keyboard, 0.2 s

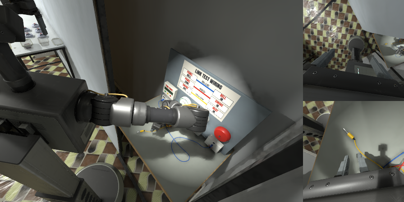R 87 893 574, -27 96 7, 29 1 96, 26. L -526 303 692, 0 100 0, 99 0 -13, 110. Base. Camera 1842, 6 72 69, 100 -9 0

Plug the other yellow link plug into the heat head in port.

R> a41 f6 w12 i1 q16 j6
